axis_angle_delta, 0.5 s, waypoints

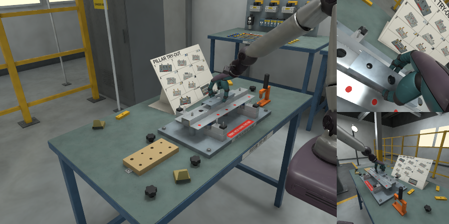R 574 -121 112, 1 0 -100, 100 0 1, 46, tips 16 17 124, 24 78 125, 7 78 125, -10 43 55, -22 42 51. Base. Camera -51 794 591, 65 -62 -45, -70 -71 -4

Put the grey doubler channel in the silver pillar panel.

position: 0.0 0.0 -2.1; rotation: -0.71 0.21 0.67 0.4; gripper: 3.1; thumb: 0.1 2.2 -0.5; index: -0.1 -1.1 -0.2; middle: 0.0 -1.1 -0.3; ring: 0.0 -0.1 0.0; little: 0.1 -0.1 0.1
base: 0.0 0.0 0.0
